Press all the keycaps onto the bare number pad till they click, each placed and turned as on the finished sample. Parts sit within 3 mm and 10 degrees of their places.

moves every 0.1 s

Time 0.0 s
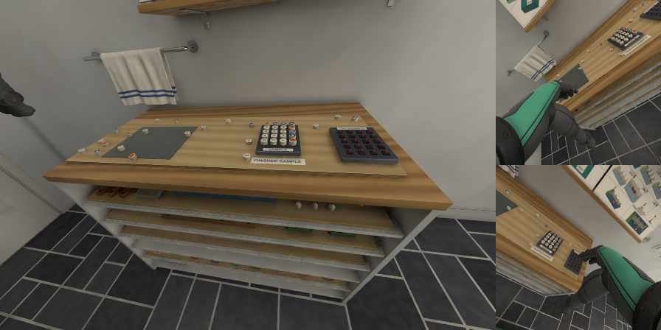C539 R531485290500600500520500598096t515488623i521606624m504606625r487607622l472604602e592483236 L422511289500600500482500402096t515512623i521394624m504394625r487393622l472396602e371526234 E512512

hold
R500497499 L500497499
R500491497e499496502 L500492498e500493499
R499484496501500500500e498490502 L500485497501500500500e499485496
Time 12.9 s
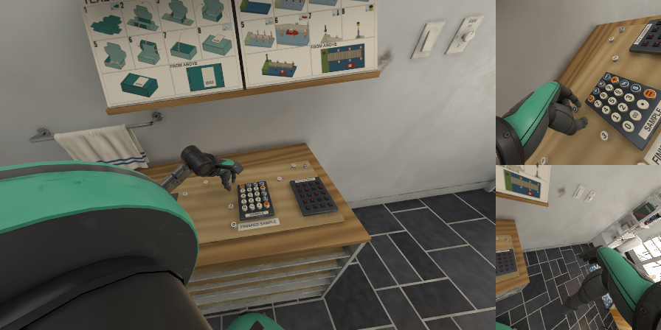C541 R584499291500600500569500573096t515488623i521606624m504606625r487607622l472604602e599498208 L474611355500600500469500405013t515473625i515434625m506456575r490460566l479461559e404582277 E543534

hold
hold
hold
L496500500
L490500501
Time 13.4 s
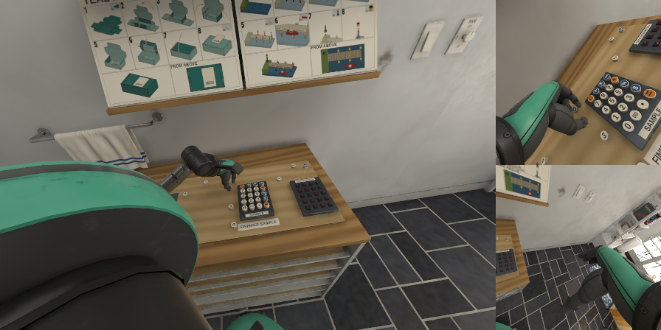C541 R584499291500600500569500573096t515488623i521606624m504606625r487607622l472604602e599498208 L473611356500600500469500405013t515473625i515434625m506456575r490460566l479461559e403581277 E543534

L475500502500501500500
L459499504500502500500
L441499506500503500500
L430500507500504500500
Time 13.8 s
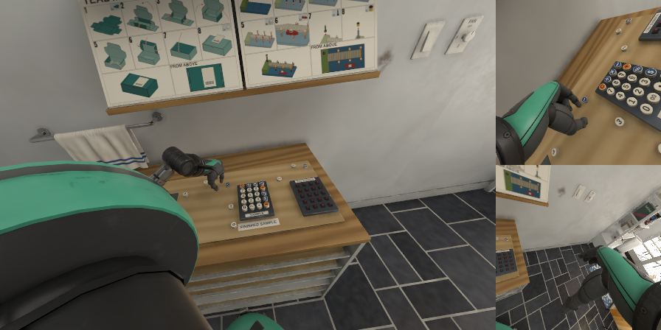C541 R584499291500600500569500573096t515488623i521606624m504606625r487607622l472604602e599498208 L458611357500600500467500406013t515473625i515434625m506456575r490460566l479461559e400579268 E543534

L424502507500504500500
L425504507501504501500
L433509507501504501500
L445513506500503501500
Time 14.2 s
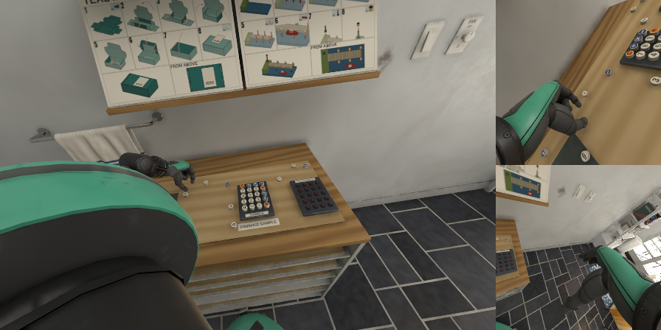C541 R584499291500600500569500573096t515488623i521606624m504606625r487607622l472604602e599498208 L429613360500600500462500408013t515473625i515434625m506456575r490460566l479461559e397575258 E543534

L464512504
L481507502500501501500
L494503500
hold
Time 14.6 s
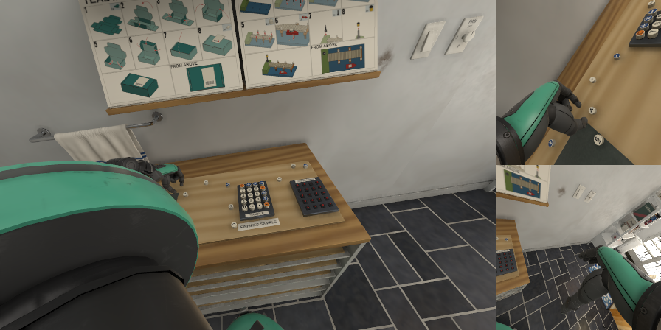C541 R584499291500600500569500573096t515488623i521606624m504606625r487607622l472604602e599498208 L419616361500600500460500408013t515473625i515434625m506456575r490460566l479461559e397575257 E543534

L501500500500500500500
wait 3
Lt500502500i500498500
L501501500t500504500i500496500
L503503500t500503500
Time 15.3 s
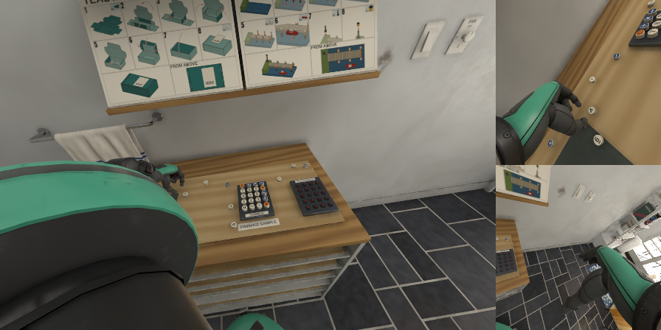C541 R584499291500600500569500573096t515488623i521606624m504606625r487607622l472604602e599498208 L419616361500600500460500408015t515474625i516432625m506456575r490460566l479461559e397575257 E543534

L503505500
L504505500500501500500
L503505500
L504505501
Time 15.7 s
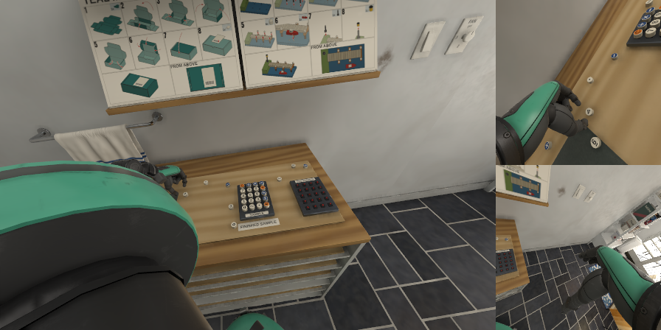C541 R584499291500600500569500573096t515488623i521606624m504606625r487607622l472604602e599498208 L421618361500600500459500409018t515476625i516430625m506456575r490460566l479461559e397576258 E543534

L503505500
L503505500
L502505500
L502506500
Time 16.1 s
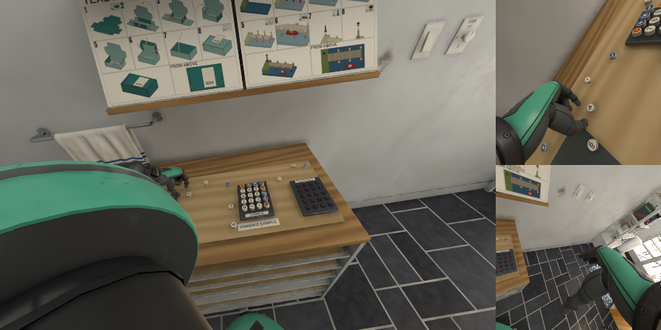C541 R584499291500600500569500573096t515488623i521606624m504606625r487607622l472604602e599498208 L422621361500600500459500409018t515476625i516430625m506456575r490460566l479461559e398576258 E543534

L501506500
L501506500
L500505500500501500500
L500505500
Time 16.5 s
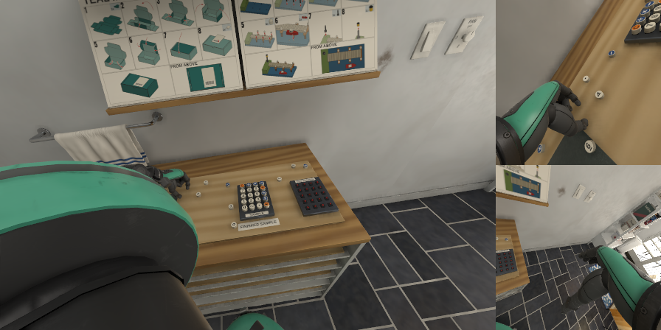C541 R584499291500600500569500573096t515488623i521606624m504606625r487607622l472604602e599498208 L422623361500600500459500409018t515476625i516430625m506456575r490460566l479461559e398577258 E543534

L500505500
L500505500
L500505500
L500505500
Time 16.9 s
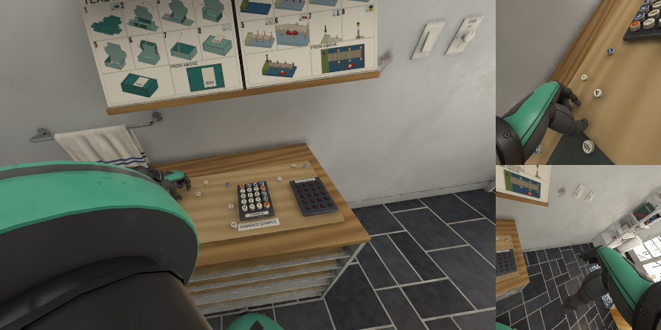C541 R584499291500600500569500573096t515488623i521606624m504606625r487607622l472604602e599498208 L422625361500600500458500409018t515476625i516430625m506456575r490460566l479461559e399577258 E543534

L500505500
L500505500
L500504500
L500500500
